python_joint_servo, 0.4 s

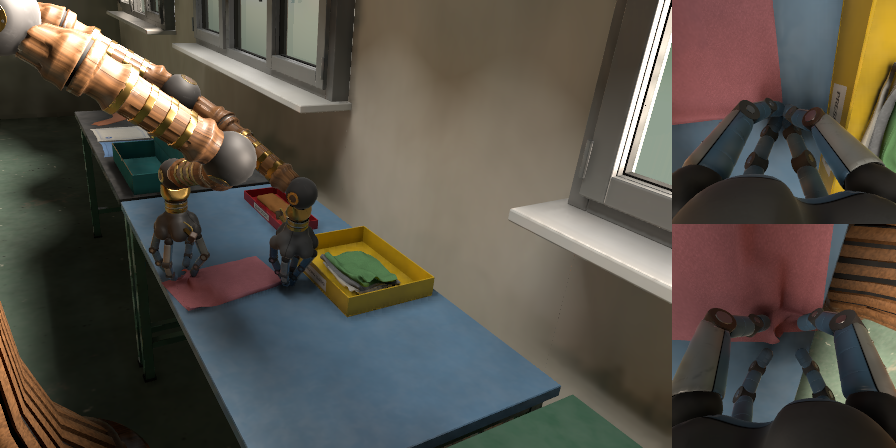R joints 11 57 -116 95 53 -72 -44, 429 109 30, 0 0 -100, -78 62 0, 60, tips 0 -40 179, 39 0 179, 0 39 178, -39 0 179. L joints -4 61 -102 47 68 -73 -75, 695 -52 26, 0 21 -98, 71 69 15, 1, tips 0 9 181, 14 2 179, 1 -12 181, -9 -2 183. Torso joints 550. Base. Camera 104 -1315 808, 46 79 -40, 88 -48 6
right.servo_j([0.196, 0.994, -2.023, 1.661, 0.917, -1.250, -0.762])
right.gripper.move(0.060)
right.move_thumb(0.000, -0.040, 0.179)
right.move_index(0.039, 0.000, 0.179)
right.move_middle(0.000, 0.039, 0.178)
right.move_ring(-0.039, 0.000, 0.179)
left.servo_j([-0.068, 1.068, -1.774, 0.822, 1.188, -1.275, -1.302])
left.gripper.move(0.001)
left.move_thumb(0.000, 0.009, 0.181)
left.move_index(0.014, 0.002, 0.179)
left.move_middle(0.001, -0.012, 0.181)
left.move_ring(-0.009, -0.002, 0.183)
torso.move(0.550)
base.move(0.000, 0.000, 0.000)

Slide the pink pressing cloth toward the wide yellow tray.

right.servo_j([0.184, 0.982, -2.023, 1.671, 0.903, -1.259, -0.737])
right.move_index(0.040, 0.000, 0.179)
right.move_middle(0.000, 0.040, 0.178)
left.servo_j([-0.018, 1.073, -1.774, 0.896, 1.178, -1.268, -1.283])
left.gripper.move(0.097)
left.move_thumb(0.000, 0.060, 0.180)
left.move_index(0.057, 0.000, 0.179)
left.move_middle(0.000, -0.061, 0.180)
left.move_ring(-0.059, 0.000, 0.180)
